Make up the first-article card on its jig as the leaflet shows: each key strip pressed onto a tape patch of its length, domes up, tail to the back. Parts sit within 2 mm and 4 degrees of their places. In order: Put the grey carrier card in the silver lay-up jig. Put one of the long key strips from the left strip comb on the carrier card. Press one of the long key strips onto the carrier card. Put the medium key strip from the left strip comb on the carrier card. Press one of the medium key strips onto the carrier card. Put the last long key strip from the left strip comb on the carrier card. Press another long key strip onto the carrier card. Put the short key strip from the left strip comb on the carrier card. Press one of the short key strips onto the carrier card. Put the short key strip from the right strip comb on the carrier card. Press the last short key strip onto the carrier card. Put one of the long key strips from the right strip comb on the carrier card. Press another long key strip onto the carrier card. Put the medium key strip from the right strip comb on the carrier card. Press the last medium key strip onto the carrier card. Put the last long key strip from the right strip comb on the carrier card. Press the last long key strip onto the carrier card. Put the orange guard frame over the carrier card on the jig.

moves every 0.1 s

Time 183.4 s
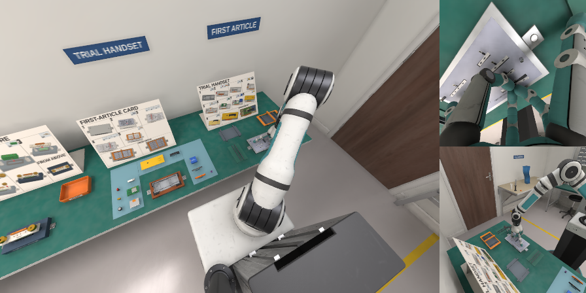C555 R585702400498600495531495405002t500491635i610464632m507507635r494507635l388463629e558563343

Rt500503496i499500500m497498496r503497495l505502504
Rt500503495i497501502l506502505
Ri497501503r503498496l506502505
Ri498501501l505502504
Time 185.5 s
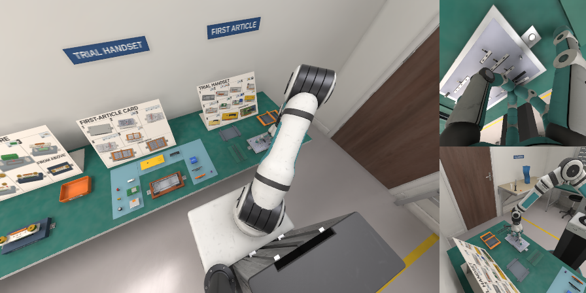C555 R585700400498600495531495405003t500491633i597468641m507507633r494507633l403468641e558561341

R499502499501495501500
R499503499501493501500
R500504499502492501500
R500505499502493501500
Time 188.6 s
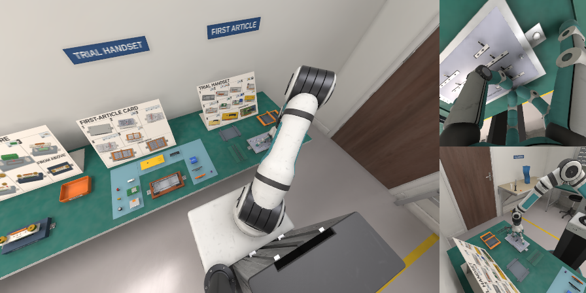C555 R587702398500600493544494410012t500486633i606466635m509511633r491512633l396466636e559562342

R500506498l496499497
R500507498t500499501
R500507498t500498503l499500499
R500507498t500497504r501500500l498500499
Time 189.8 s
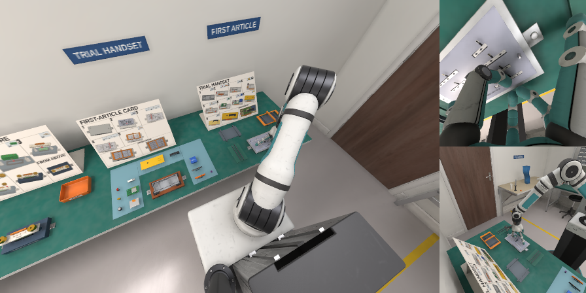C555 R587700398500600493544493410014t500482636i610465632m509511633r492512633l390464631e558562342

R501476520t500501498i501499499l499500500
R502475526t500504496i502499498l499499499
R502480523t500505496i503499498l498499498
R501487515
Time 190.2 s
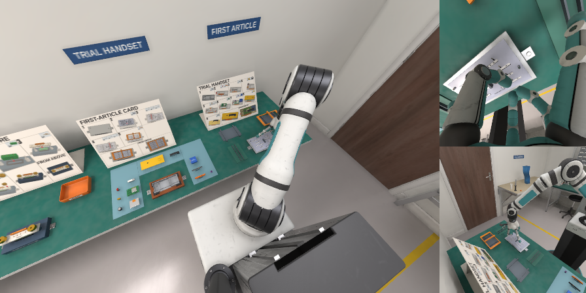C555 R588691408500600492544493410013t500485634i611464631m509511633r492512633l389464631e557562342

R500494506
hold
R500499499
hold
Rm500501500
Rt500491507i497501503m505508507r495507507l501501501
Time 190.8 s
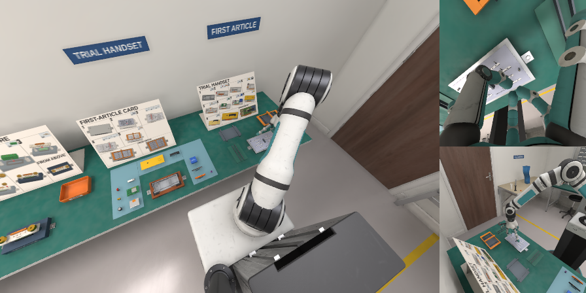C555 R588690410500600492544493410012t500486633i612463630m509511633r492512633l389464631e557562343

Rt500470515i488504509m518526516r482525516l510503507
Rt500446516i479507514m532545516r467545516l519506512
Rt500439507i477508514m535549508r464549508l521507512
Rt500454499i484505509m529540499r471540499l516505508
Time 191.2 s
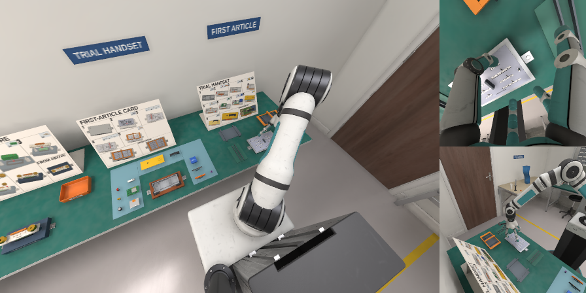C555 R588690410500600492544493410109t500436651i595469642m536550651r464550651l407470643e557562343

Rt500474496
Ri496501502
Rt500496499
Rt500498499m501501499r499501499
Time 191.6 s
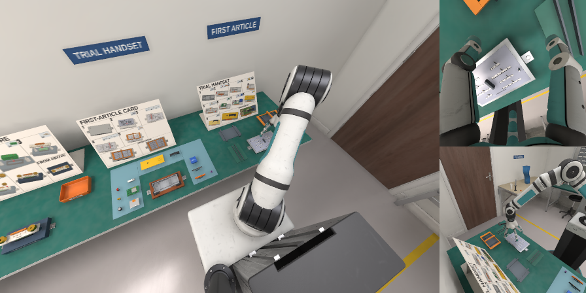C555 R588690410500600492544493410158t500410647i586472647m552573647r448572647l414472647e557562343

Rt500499500
R500498499t500505500i498501500m499499500r500499500l502501500
R500494501500498500500t500509500i495502500m497496500r503496500l505502500
R500491506500494499500t500511500i492503500m495493500r505494500l508503500
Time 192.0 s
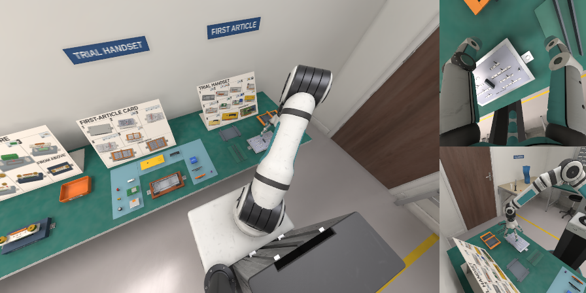C555 R588689410500600492545493411158t500415647i583473647m551571647r448571647l417473647e557562342

R501492517501483499500t500510500i490503500m494492500r506492500l509503500
R501496526502474499500t500508500i490503500m494492500r506492500l510503500
R502499532503470499500t500506500i490503500m494492500r506491500l510503500
R502499533503468498500t500504499i490503499m494492499r506491499l510503499
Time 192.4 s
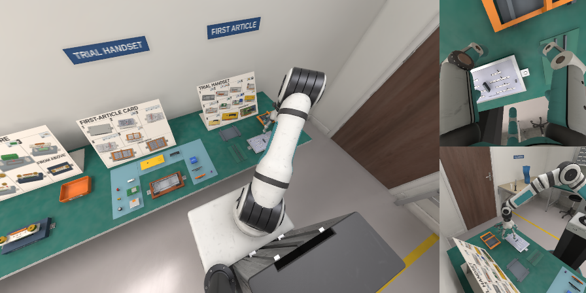C555 R589687421504600495572494430134t500426647i571477647m544561647r456561647l429477647e556566346

R503499533503468498500t500504500i490503500m494492500r506491500l510503500
R503499533503468498500t500506500i490503500m494492500r506491500l510503500
R502499533503468499500t500507500i490503500m494491500r507491500l510503500
R502499533504468499500t500508500i489504500m494491500r507491500l511504500
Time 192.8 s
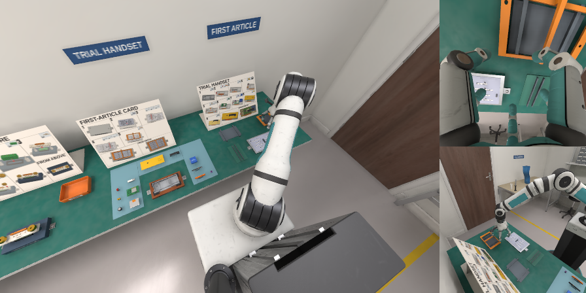C555 R590688436507600501596494472113t500432647i560481647m537551647r463550647l441480647e556574352

R503499533504468498500t500508500i489504500m494491500r507491500l511504500
R503499532503468498500t500508500i489504500m493491500r507491500l511504500
R502499532503469498500t500508500i489504500m493490500r507490500l511504500
R503498531503470499500t500508500i489504500m493490500r507490500l511504500
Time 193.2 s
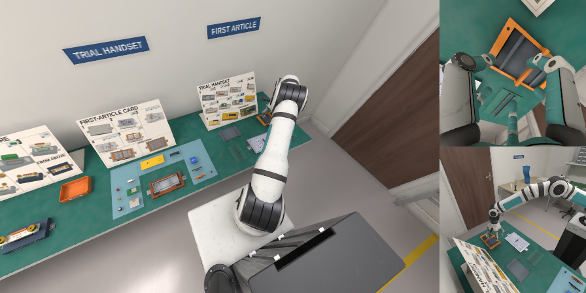C555 R591688451506599509598492519089t500442647i547485647m529541647r471540647l453485647e556584357

R502498524503477499500t500509500i488504500m493490500r507490500l511504500
R501499515502485499500t500510500i488503500m493490500r507490500l512503500
R500499506502492499500t500511500i495501500m497495500r503496500l506501500
Rt500512500i495501500m496495500r503496500l506502500
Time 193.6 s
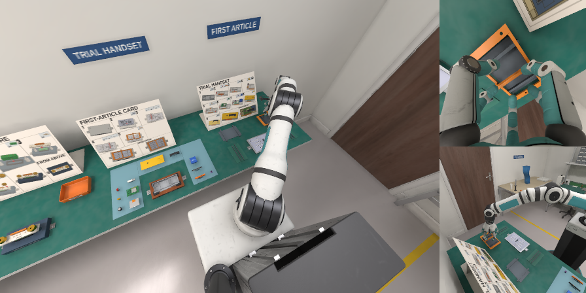C555 R592688458505599513590490543063t500454647i534489647m522530647r479529647l466489647e557591359

R500498499t500512500
Rt500501500i496501499m497497499r502497499l504502499
Rt500503498i492503497m495493497r505493497l508502497
R499500499499500500500t500502500i499500500m500499500r500499500l500500499
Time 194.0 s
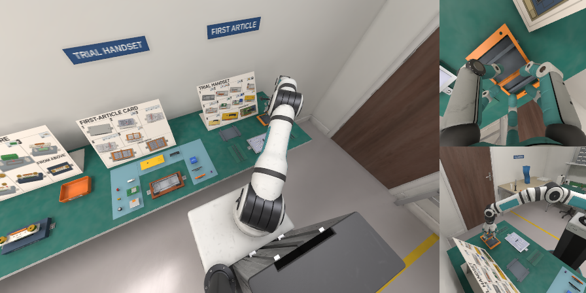C555 R592688459505599513590490543052t500462646i530490646m519526646r481526646l470491646e557591359

R500505500495500502500t500502500i499501500m499499500r501499500l501500500
R500510500491500504500t500506499i494502498m496495498r504495498l506502498
R500514500491500504500t500500501i502500500m501502500r499502500l498499501
R500514499493500502500t500500501i501499500m501501500r499501500l498500500
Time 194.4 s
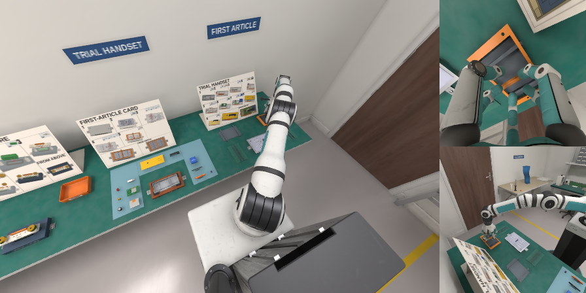C555 R592692459501600503590498543043t500467646i526492645m516523645r484522645l474491645e558607363

R500512498t500500501i505498502m503504502r497504502l495498502
R499509498l497499501
R499503498500500500500
hold
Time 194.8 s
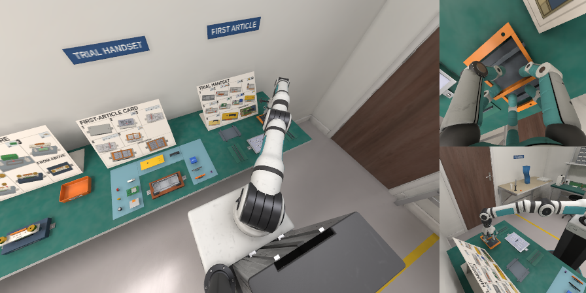C555 R592696459500600500590500543049t500466647i531490647m519526647r481526647l469490646e559617363

hold
Rt500502500i498501500m499498500r501499500l501501500
Rt500505500i495502500m497496500r503496500l504502500
Rt500505500m497495500
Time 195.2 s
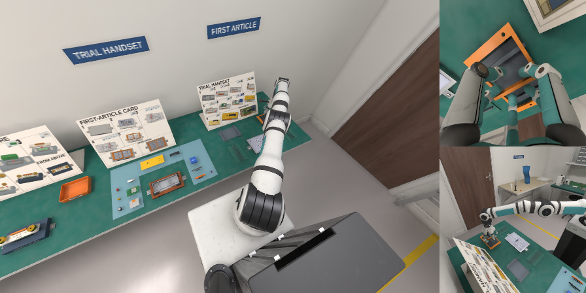C555 R592696459500600500590500543044t500470647i528491647m518524647r482524647l471491647e559617363

Rt500505500i495502500m497495500r503496500l505501500
Rt500505500i495502500m497495500r503496500l505501500
Rt500505500i495502500m496495500r503496500l505501500
Rt500505500i495502500m496495500r503496500l505501500
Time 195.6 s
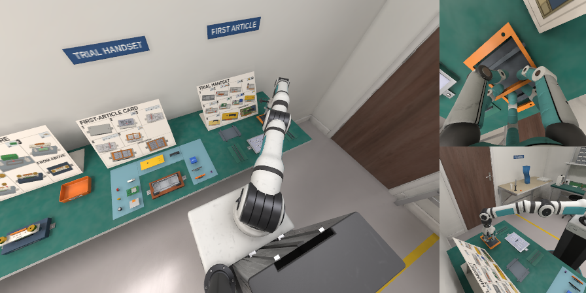C555 R592696459500600500590500543032t500476647i523493647m514519647r486520647l476492647e559617363

Rt500505500i495502500m496495500r503496500l505502500
Rt500505500i495501500m496495500r503496500l505502500
Rt500505500i494501500m496495500r503496500l505502500
Rt500505500i494502500m500499499r503495500l505502500
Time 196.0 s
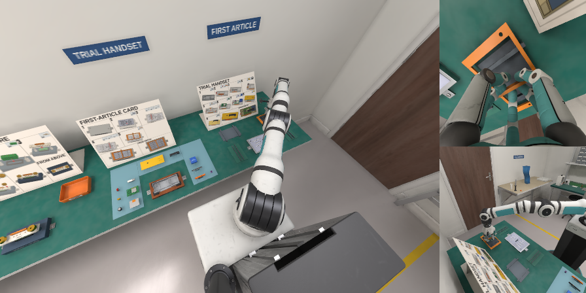C555 R592696459500600500590500543021t500482647i518493648m510515648r489516647l481493647e559617363

Rt500505500i494503500r503495500l506502500
Rt500505500i493503499r501499499l506502499
Rt500505500i492504499l507503499
Rt500505500i492504499l507503499
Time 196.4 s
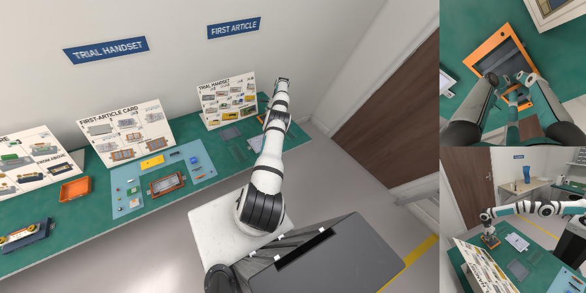C555 R592696459500600500590500543018t500488647i513495648m511516647r490516647l486494648e559617363

Rt500505500i492504499l506503499
Rt500506500i491504500l507504499
Rt500507499l508504500
Rl509504500
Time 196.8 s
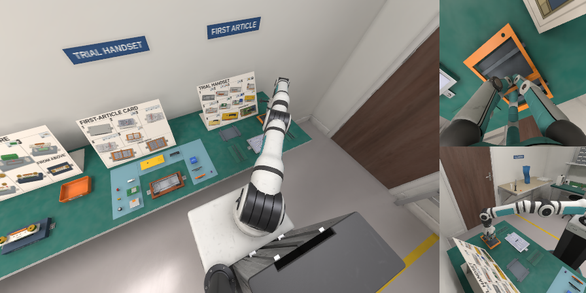C555 R592696459500600500590500543018t500491649i510497652m511518647r490517647l489496650e559617364

Rt500506496i490504494m497494497r502494497l508503495
Ri489503493r503493497l508502493
Rl507502493
Ri490503494
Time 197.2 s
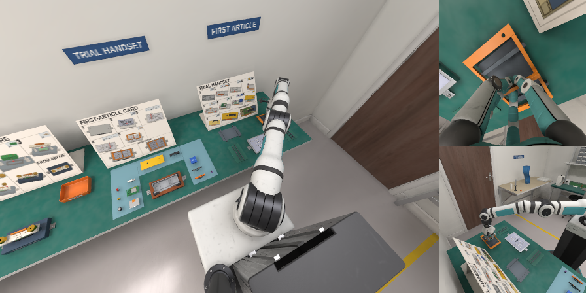C555 R592696459500600500590500543016t500491647i510497650m511517647r490517647l489496649e559617363

Ri491504495l507503495
Rt500504497
hold
Rl506503496
hold
R499498498i492504495
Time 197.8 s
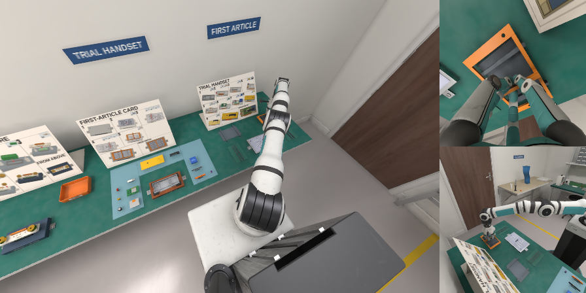C555 R592696459500600500590500543016t500491647i510497650m510517647r490517647l489496648e559617363

hold
hold
hold
Rt500503498i492505496
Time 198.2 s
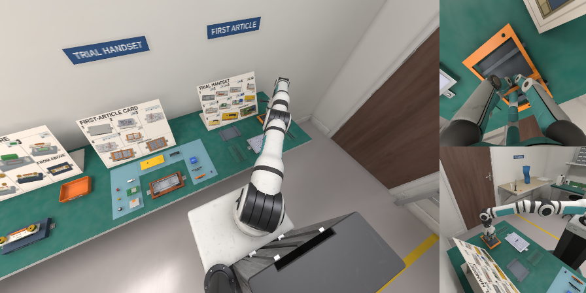C555 R592696459500600500590500543016t500491647i510497650m510517647r490517647l489496648e559617363

hold
Rl505503497
Ri493505496
hold
Rt500503497
hold
Rl505504497
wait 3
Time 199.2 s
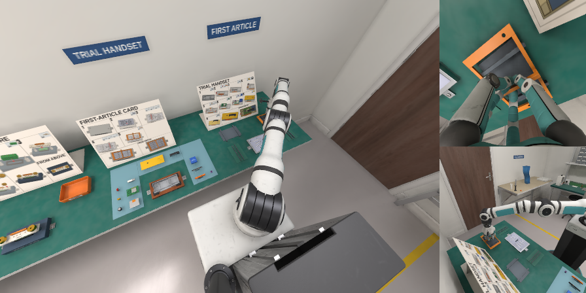C555 R592696459500600500590500543017t500490646i510497650m510517647r490516647l489496648e559617363

R499493497
R498489496
R496487491
R494489485
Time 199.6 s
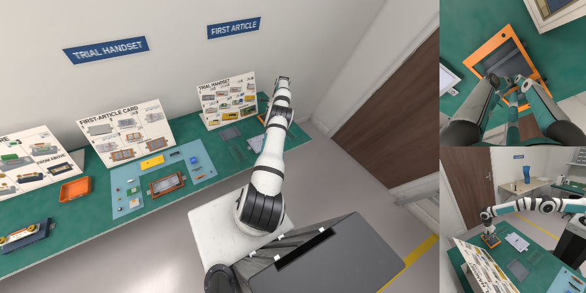C555 R591693457500600500590500543017t500490646i510497650m510517647r490516647l489496648e558608363

R493489481i494506496
R491490476l504504497
R488490470
R486491464500500501500
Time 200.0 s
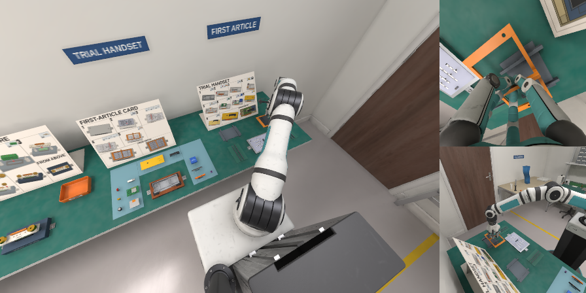C555 R587689447500600500590500543017t500490645i510497650m510517647r490517647l489496648e557587358

R485495461
R485498460499500502500
R485498460
R485498460499500501500
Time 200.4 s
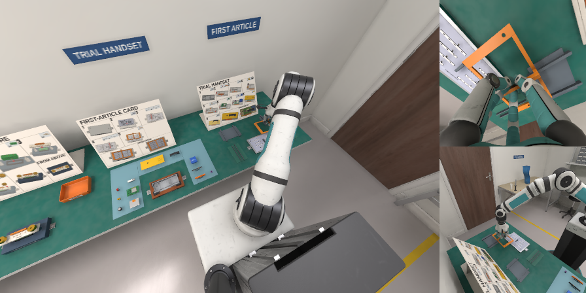C555 R581688431498600500590502543017t500491645i510497650m510517647r490517647l489496647e554570350

R485498460499500501500
R485498460498500502500
R485498460t500503498
R486499463
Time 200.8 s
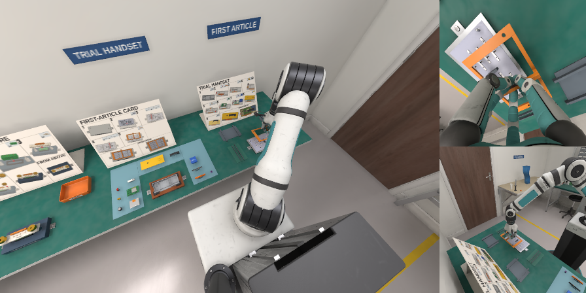C555 R575688414497600498590504543017t500491645i510497650m510517647r490517647l489496647e551559342

R487501466499500501500
R490504474
R495507485
R498507494
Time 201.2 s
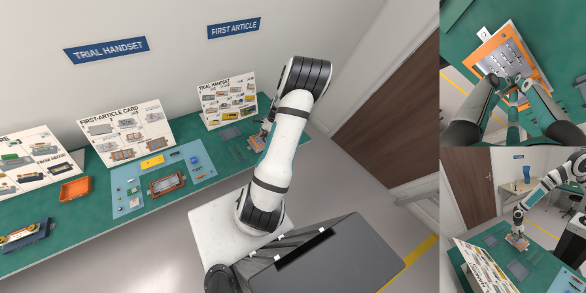C555 R571690403496600498590505543017t500490645i510497650m510517647r490516647l489496647e550554338

hold
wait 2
R500499499
hold
R501500500
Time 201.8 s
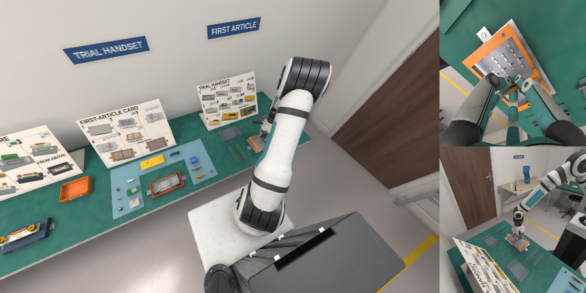C555 R571691403496600497590505543017t500490645i510497650m510517647r490516647l489496647e550555338

Ri495506496
Rl503505497
hold
hold
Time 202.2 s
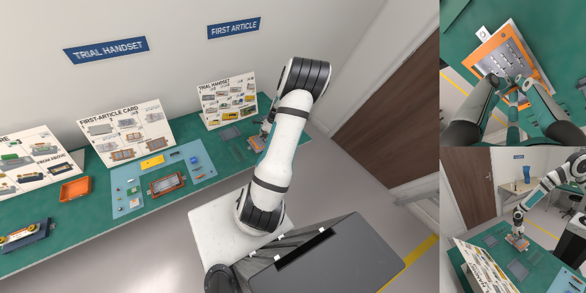C555 R571691403496600497590505543017t500491645i510497649m510517647r490517647l489497647e550555338

hold
hold
Rt500502498i495506497
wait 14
Ri494506497
hold
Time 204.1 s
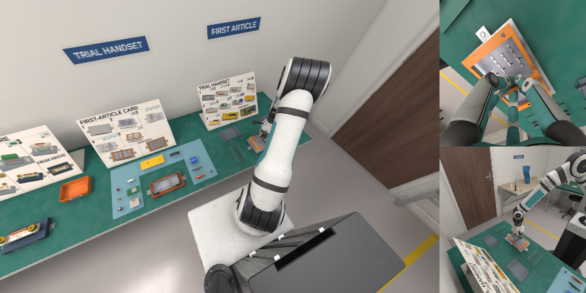C555 R571691403496600497590505543017t500490645i510497650m510517647r490517647l489497647e550555338

Rl504504498
hold
hold
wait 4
Rl504504497
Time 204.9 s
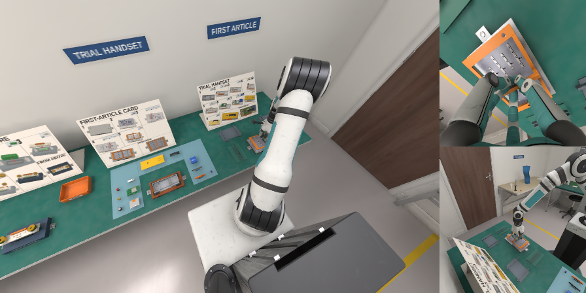C555 R571691403496600497590505543017t500490645i510497650m510517647r490517647l489496647e550555338

hold
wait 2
Ri494506496
hold
hold
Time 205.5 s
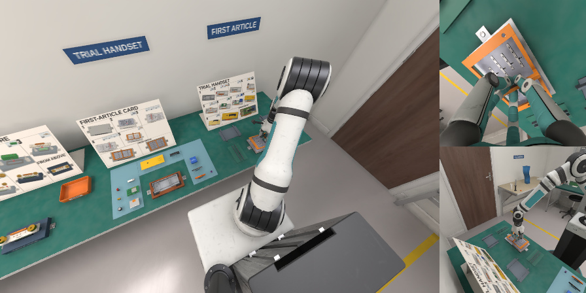C555 R571691403496600497590505543017t500490645i510497650m510517647r490517647l489496647e550555338

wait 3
R500500499502499499500
R500501500504499498500
R499501500504498497500
R499501499503498497500
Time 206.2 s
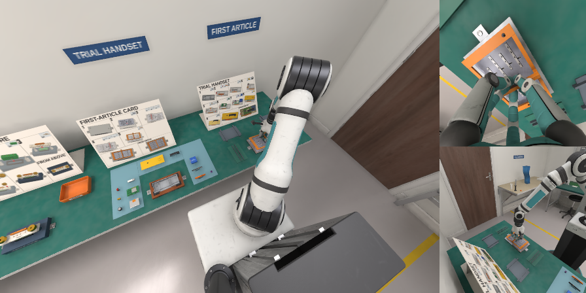C555 R571692404498600501589501545017t500490645i510497650m510517647r490517647l489496647e550554337

R500501499502499499500
R500500499
hold
hold
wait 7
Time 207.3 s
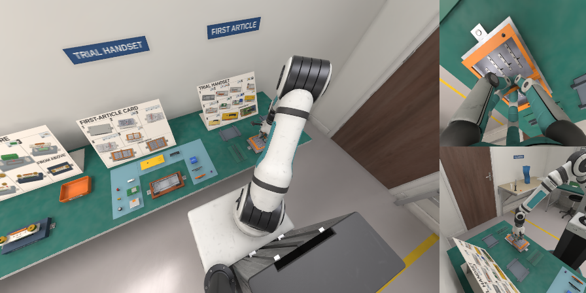C555 R571692404499600503589499546017t500490645i510497650m510517647r490517647l489496647e549554337

hold
R500499499501500499500
R500501499
R500502499500500498500
R500504499
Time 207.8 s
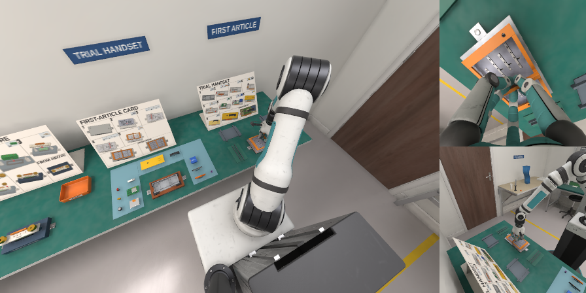C555 R571693404501600503589498546017t500490645i510497650m510517647r490517647l489496647e549554338

R500504499
R500504498
R500504499
R500504499
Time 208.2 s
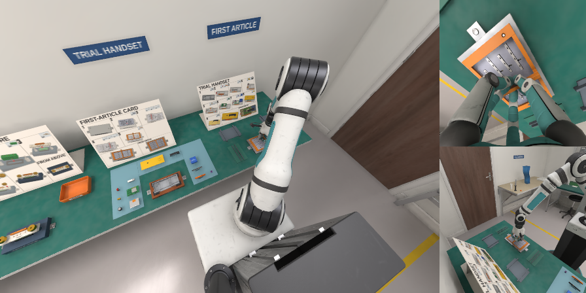C555 R571695404501600503589497546017t500490645i510497650m510517647r490517647l489496647e549555339

R500503499
R500502499
R500503499
hold
R500499499
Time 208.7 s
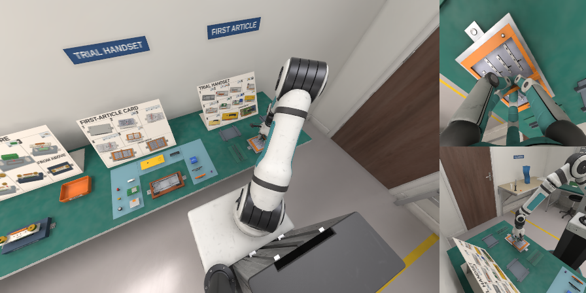C555 R571696404501600503589497546016t500490645i509497650m510517646r490516647l489497647e550556340

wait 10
Ri495506497
hold
hold
Rt500500499i497505497m499495498r502495497l502504498
Rt500491501i507502499m502499499r498499499l494501500
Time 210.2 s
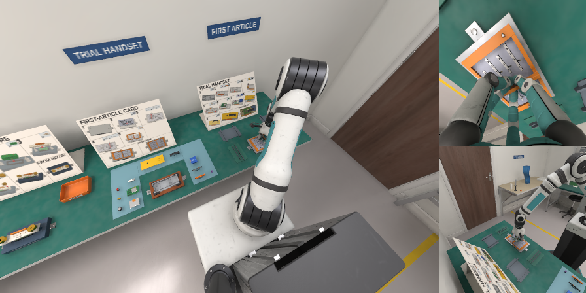C555 R571696404501600503589497546017t500490644i510497650m510517647r490517647l489496647e549556339

Rt500481501i519498499m506505500r494505500l483498501
R500499498t500478501i520498498m507507500r493507500l480496501
Rt500485500i522495498m508507500r492507500l481496500
R500499499t500494500i513495498m504504500r496505500l490496499
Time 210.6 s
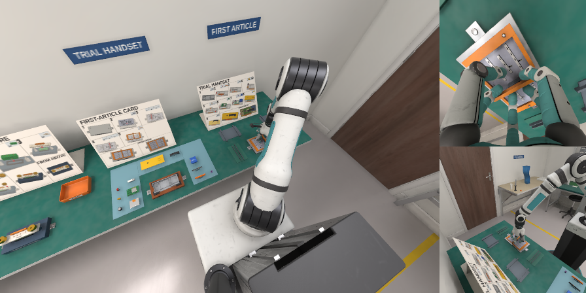C555 R571696404501600503589497546044t500468645i530494647m517524646r483523647l470493647e549556339

Ri505497500r498502500l497498500
Ri499499500l501499500
Rt500501501l502500500
Ri497499500l502500500
hold
Rt500501500
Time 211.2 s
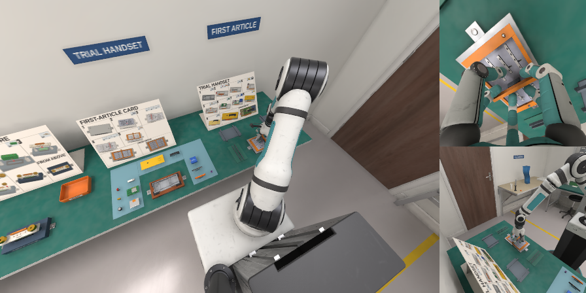C555 R571696404501600503589497546045t500469646i530491647m518524646r482524647l470491647e549556339

R500497499
R500492499i499500500l501500500
R500486499t500501500l501499500
R500479499
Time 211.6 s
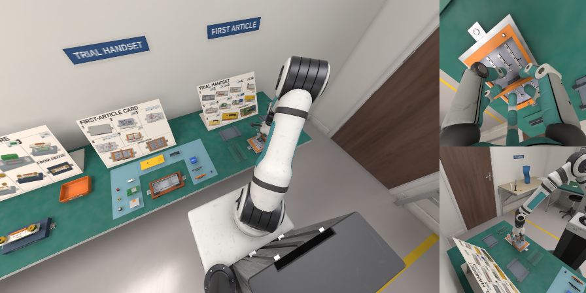C555 R571693404501600503589497546045t500469646i529491647m518524646r482524647l471491647e549554337

R500476495503500501500
R501474490509500503500
R501476484514500505500
R501479481516501506500
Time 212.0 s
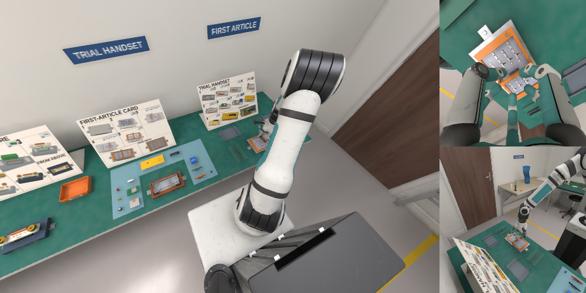C555 R571683401497599515589496545044t500470646i529491647m518524646r482524647l471491647e548546327

R501482481516501505500
R502484483515501504500
R502486484514501504500
R501488486512500504500
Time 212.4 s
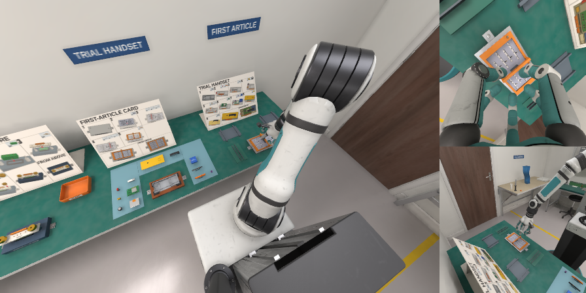C555 R572676394491593537590492542044t500470646i529491647m518524646r482524647l471490647e548539314

R501489488510500503500
R501493493506500502500
hold
hold
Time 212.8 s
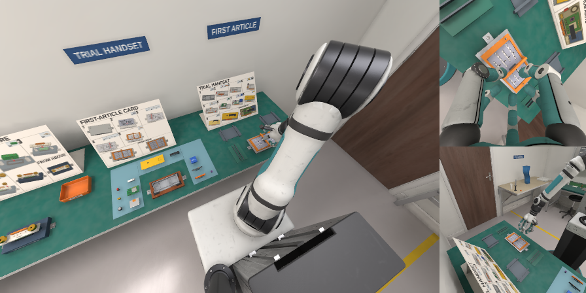C555 R572673391488588546591491541044t500470646i529491647m518524646r482524647l471490647e547537310

hold
hold
hold
hold
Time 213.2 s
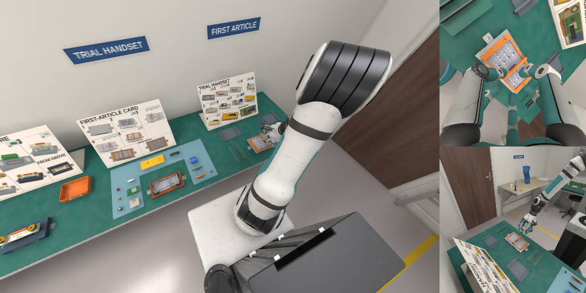C555 R572673391488588545591491541044t500470646i529491647m518524646r482524647l471490647e547537310

hold
hold
hold
hold
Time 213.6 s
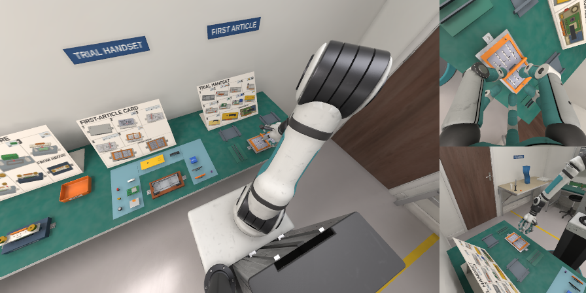C555 R572673391488588545591491541044t500470646i529491647m518524646r482524647l471490647e547537310

done
